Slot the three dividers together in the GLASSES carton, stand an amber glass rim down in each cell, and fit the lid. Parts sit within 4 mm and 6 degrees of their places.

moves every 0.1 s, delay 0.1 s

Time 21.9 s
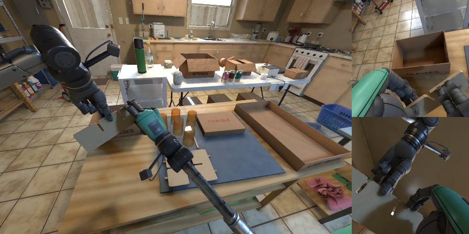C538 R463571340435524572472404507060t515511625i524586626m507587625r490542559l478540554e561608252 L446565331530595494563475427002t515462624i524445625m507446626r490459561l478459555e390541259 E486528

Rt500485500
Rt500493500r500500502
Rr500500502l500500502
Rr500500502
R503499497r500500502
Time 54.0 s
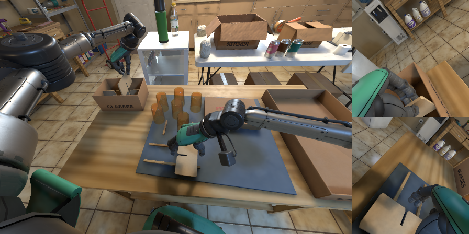C549 R502606300500600499401500515085t514497624i524596625m507597625r490540566l478539559e598547258 L431579395498600502600502495002t515461625i524444626m506444626r490459560l479460555e425528314 E520540

L500500500
L500502500501501499500
L500504500
L499505499
L500505499
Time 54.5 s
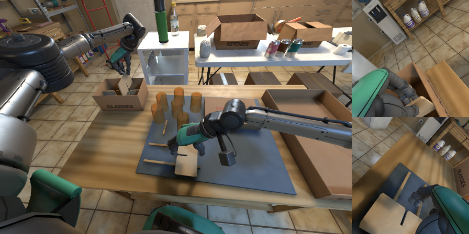C549 R502606300500600499401500515085t514497624i524596625m507597625r490540566l478539559e598547258 L431580396499600503600501494002t515461625i524444626m506444626r490459560l479460555e423529314 E520540

L500505500
L500505500
L500505500
L500505500t500494498
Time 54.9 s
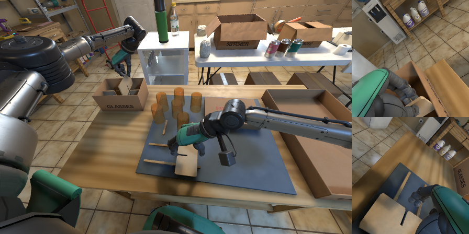C549 R502606300500600499401500515085t514497624i524596625m507597625r490540566l478539559e598547258 L431582396499600503600501494002t515461625i524444626m506444626r490459560l479460555e423529314 E520540

L500505500
L500506500
L500506500
L500506500
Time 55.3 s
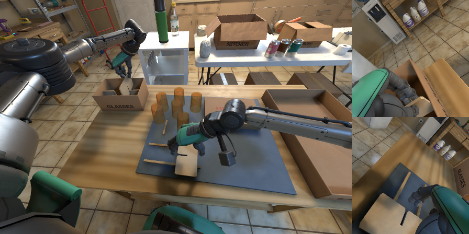C549 R502606300500600499401500515085t514497624i524596625m507597625r490540566l478539559e598547258 L431584396499600503600501494002t515461625i524444626m506444626r490459560l479460555e424530314 E520540

L500505500
L500505499
L500505499
L500505500
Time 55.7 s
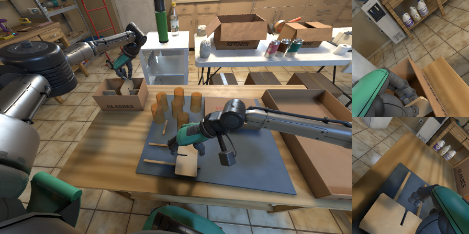C549 R502606300500600499401500515085t514497624i524596625m507597625r490540566l478539559e598547258 L431587395499600503600501494002t515461625i524444626m506444626r490459560l479460555e424532314 E520540

L499505500
L500505500
L500506500
L500506500
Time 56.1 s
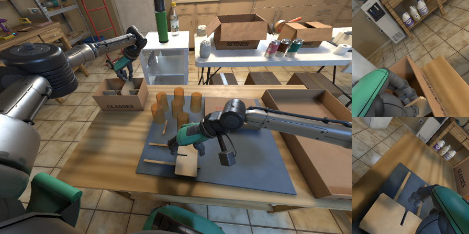C549 R502606300500600499401500515085t514497624i524596625m507597625r490540566l478539559e598547258 L431589396499600503600501494002t515461625i524444626m506444626r490459560l479460555e424533314 E520540

L500505500
L500505500
L500505500
L500505499
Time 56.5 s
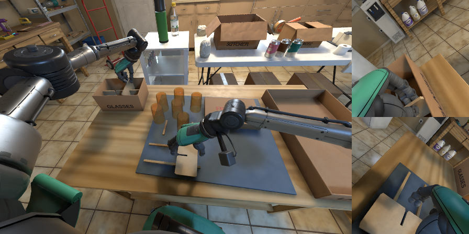C549 R502606300500600499401500515085t514497624i524596625m507597625r490540566l478539559e598547258 L431592396499600503600501494002t515461625i524444626m506444626r490459560l479460555e424534314 E520540

hold
hold
hold
L500504500
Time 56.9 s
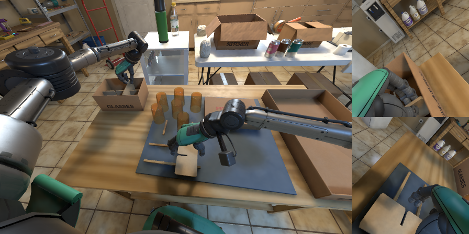C549 R502606300500600499401500515085t514497624i524596625m507597625r490540566l478539559e598547258 L431593396499600503600501494002t515461625i524444626m506444626r490459560l479460555e424534314 E520540

L500508500
L500512500500501501500
L499512500
L499512500
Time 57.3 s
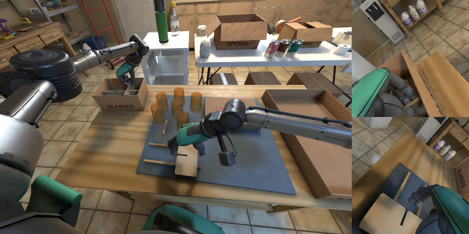C549 R502606300500600499401500515085t514497624i524596625m507597625r490540566l478539559e598547258 L431597396498600503600502493002t515461625i524444626m506444626r490459560l479460555e425536314 E520540

L499510500
L500506500
hold
hold
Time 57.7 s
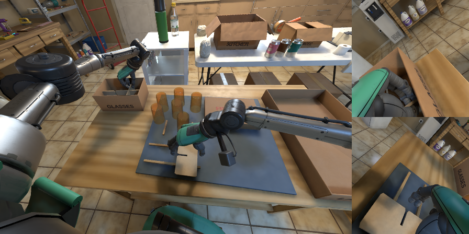C549 R502606300500600499401500515085t514497624i524596625m507597625r490540566l478539559e598547258 L431600396498600503600502494002t515461625i524444626m506445626r490459560l479460555e425537315 E520540

Lt501497499i500501499m500501499
Lt500501500i500501500m500501500
Li500499500m500499500
Lt500502500i500498500m500498500
Lt500502500i500497500m500497500
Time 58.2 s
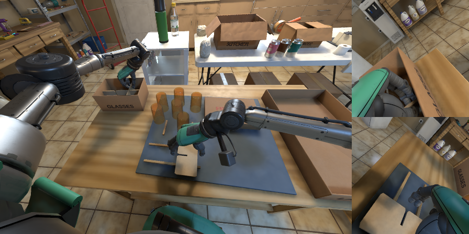C549 R502606300500600499401500515085t514497624i524596625m507597625r490540566l478539559e598547258 L431600396498600503600502493004t515463625i524444626m506444626r490459560l479460555e425537315 E520540

Lt500503500i500497500m500497500
Lt500507500i500494500m500494500r500500502l500500502
Lt500505500i500496500m500496500r500501504l500501503
Lr500501505
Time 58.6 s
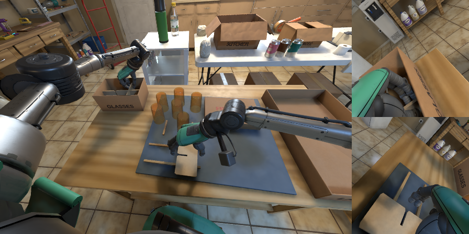C549 R502606300500600499401500515085t514497624i524596625m507597625r490540566l478539559e598547258 L431600396498600503600502493016t514468625i524438626m506438625r491459562l479460556e425538315 E520540

Lr500501503l500501503
Lr499500502
hold
L500496500r500500501
L500490500
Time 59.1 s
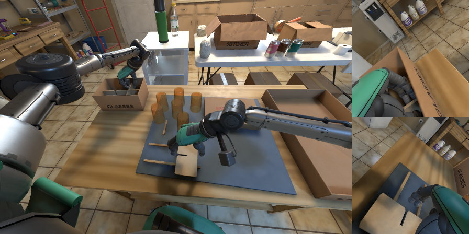C549 R502606300500600499401500515085t514497624i524596625m507597625r490540566l478539559e598547258 L431600396498600503600502493017t515469625i524437626m506438626r490460566l478461559e425537314 E520540

L500480500
L500471500
L500468499e497484500
L500469499e498483500
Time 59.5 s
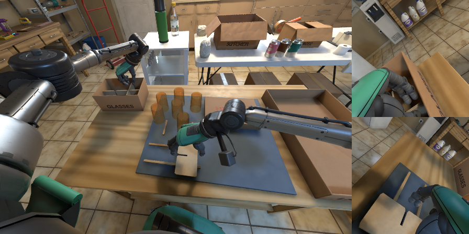C549 R502606300500600499401500515085t514497624i524596625m507597625r490540566l478539559e598547258 L431591396499600503600502494017t515469625i524437626m506438626r490460566l478461559e424533314 E520540

L500474500
L500480500
L500488500
hold
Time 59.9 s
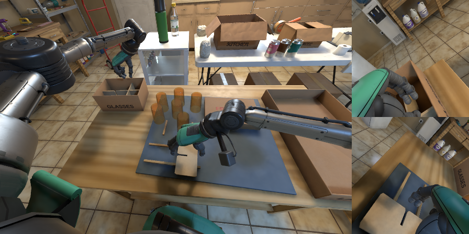C549 R502606300500600499401500515085t514497624i524596625m507597625r490540566l478539559e598547258 L431583396498600503600502493017t515469625i524437626m506438626r490460566l478461559e424529314 E520540

hold
hold
R500506500
R500513500501500500500
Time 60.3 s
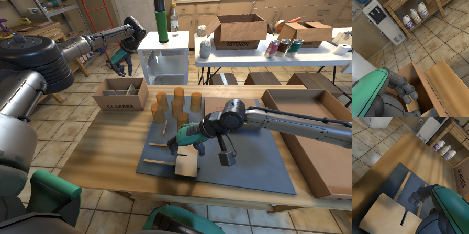C549 R502607300500600500401500515085t514497624i524596625m507597625r490540566l478539559e598548258 L431581396498600503600502493017t515469625i524437626m506438626r490460566l478461559e424529314 E520540

R500516499
R500514499
R500509499
R500503500
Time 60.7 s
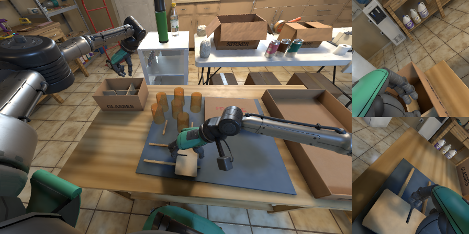C549 R502612300500600500401500515085t514497624i524596625m507597625r490540566l478539559e598550258 L431581396498600503600502493017t515469625i524437626m506438626r490460566l478461559e423529314 E520540

hold
Rt501504500i500496500m500497500
Rt501506500i500494500m500495500
Rt500506500i500494500
Rt500506500i500494500m500495500
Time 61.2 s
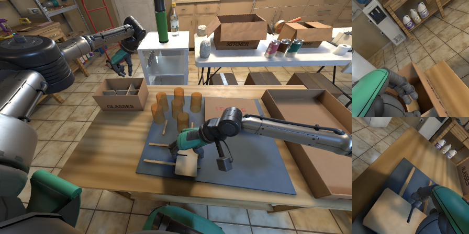C549 R502613300500600500401500515076t515502624i524591625m507593625r490540566l478539559e598550258 L431581396498600503600502493017t515469625i524437626m506438626r490460566l478461559e424529314 E520540

Rt500501500i500499500m500495500
Rm500495500
Rt500505501i500497501m500499500
Rt500511501i500495501m500498500r500500498l501500499
Rt500515500i500493500m500497499r500500497l501500497
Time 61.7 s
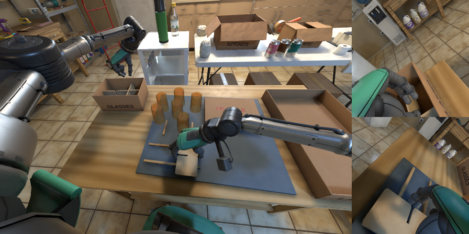C549 R502613300500600500401500515073t515503624i524590626m507590626r490540566l478539559e598550258 L431581396498600503600502493017t515469625i524437626m506438626r490460566l478461559e424529314 E520540

Rm500495500
Ri499493500r500500497l501500497
Rt501512500i499492500r500500497
Rm499494499r500500497l500500498
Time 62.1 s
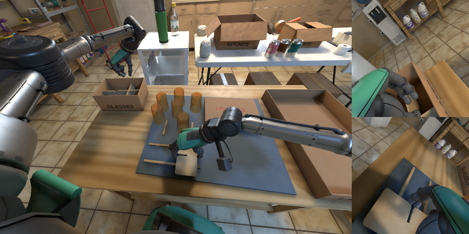C549 R502613300500600500401500515071t515505624i524590625m507590626r490540562l479539556e598550258 L431581396498600503600502493017t515469625i524437626m506438626r490460566l478461559e424529314 E520540

Rr500500497l500500498
hold
Rm500495500r500501497l500501498
R500495500
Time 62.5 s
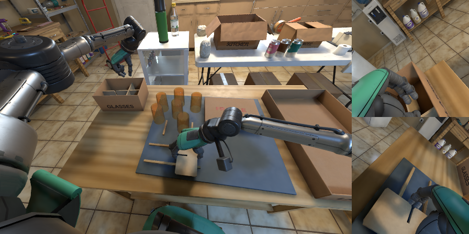C549 R502613300500600500401500515071t515504624i523590625m506590625r491540559l479540553e598550258 L431581396498600503600502493017t515469625i524437626m506438626r490460566l478461559e424529314 E520540

R500486500
R500476501500503500500r499501499l500501499
R501469503500508500500
R501469506499514500500e504481501
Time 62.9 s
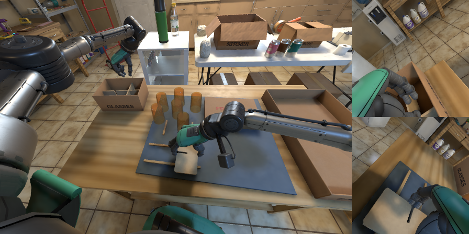C549 R502606301500600500402500518071t515504624i524590625m506590625r490541557l478541552e598548258 L431581396498600503600502493017t515469625i524437626m506438626r490460566l478461559e424529314 E520540

R501475509499518500500r500501499l500501499
R501482510499520499500
R502485510499520499500
R502486510499520500500
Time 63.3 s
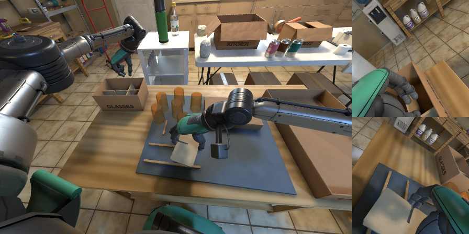C549 R502596305500600499411501545071t515504624i524590625m506590625r490542556l478542551e600541258 L431581396498600503600502493017t515469625i524437626m506438626r490460566l478461559e423529314 E520540

R501486509499521500500
R501487509498521500500
R501488509497520499500
R501489508496520499500e495491506
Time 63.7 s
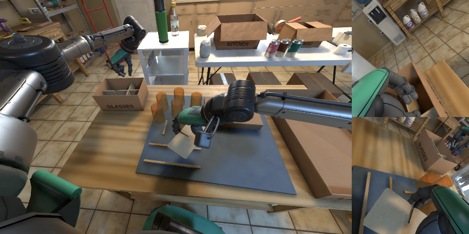C549 R503591308500600497425502566071t515504624i524590625m506590625r490542556l478542551e599539259 L431581396498600503600502493017t515469625i524437626m506438626r490460566l478461559e423529314 E520540

R501490507495520500500e493490507
R501491507495520500500
R502491507494520500500
R502491507494520500500
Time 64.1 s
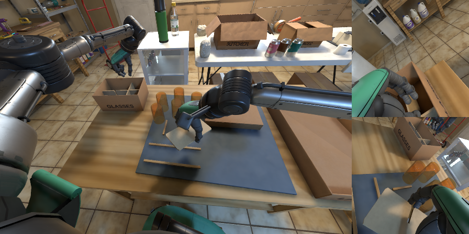C549 R503587311498599489449508586071t515504624i524590625m506590625r490542556l478542551e596535262 L431581396498600503600502493017t515469625i524437626m506438626r490460566l478461559e423529314 E520540

R501492506493519500500
R501493506493519500500
R501493506493519500500
R501493505493519500500
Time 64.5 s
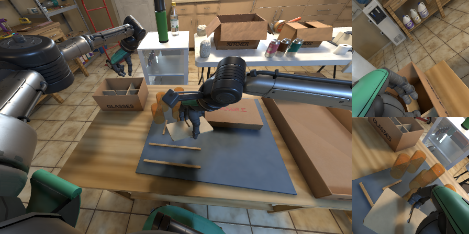C549 R504584313493598480473517595071t515504624i524590625m506590625r490542556l478542551e593533265 L431581396498600503600502493017t515469625i524437626m506438626r490460566l478461559e423529314 E520540

R501493505493519500500
R502494505493519500500e491492506
R502494505492519500500
R502494505492519500500
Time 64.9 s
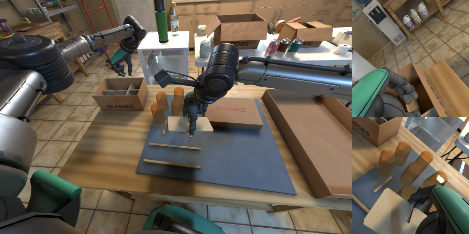C549 R504582315487596474496526597071t515504624i524590625m506590625r490542556l478542551e590532267 L431581396498600503600502493017t515469625i524437626m506438626r490460566l478461559e423529314 E520540

R501495504492519500500
R501495503494515500500
hold
hold
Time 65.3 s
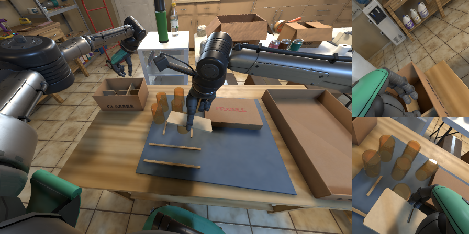C549 R504580316480593469518535592071t515504624i524590625m506590625r490542556l478542551e586530269 L431581396498600503600502493017t515469625i524437626m506438626r490460566l478461559e424529314 E520540

hold
R500500500t499512500r500501499
hold
R500499501498504501500
R501497502495511501500
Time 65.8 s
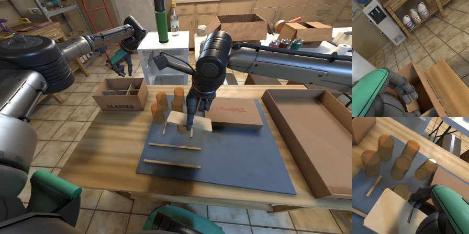C549 R504580317479592468519536591071t514504624i524589625m506590625r490543555l478542551e586530269 L431581396498600503600502493017t515469625i524437626m506438626r490460566l478461559e424529314 E520540

R502495503493517501500
R502495504492519501500t502512500
R501495504491519501500
R502495504491519501500e492496504
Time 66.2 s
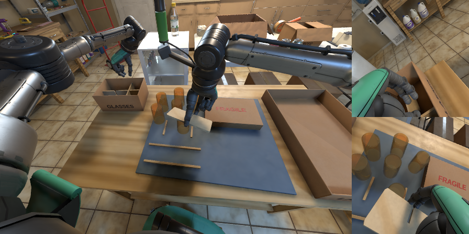C549 R505578318469588464540546579071t514504624i524589625m506590625r490543555l478542551e583530271 L431581396498600503600502493017t515469625i524437626m506438626r490460566l478461559e424529314 E520540

R502495504492518501500 L503498497499500499500m500499500
R502495503492518501500 L509496493498500497500
R502496503491518501500 L517493486496500494500
R502496503491519501500 L526491478493500491500
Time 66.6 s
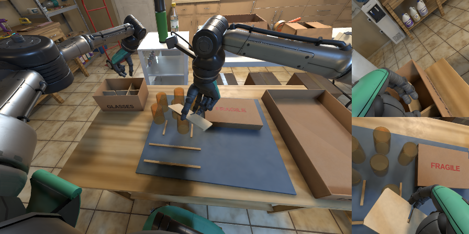C549 R505576319458583463557555560071t515504624i524589625m506590625r490543555l478542551e580529272 L435580393502600500600498493017t515469625i524437626m506437626r490460566l478461559e423529314 E520540

R501496503492519501500 L532488473492500488500
R501495503492519501500 L537487469491500487500
R502495502491518501500 L539486468490501486500e495494498
R502495502491518501500 L540486467489501486500e497487497
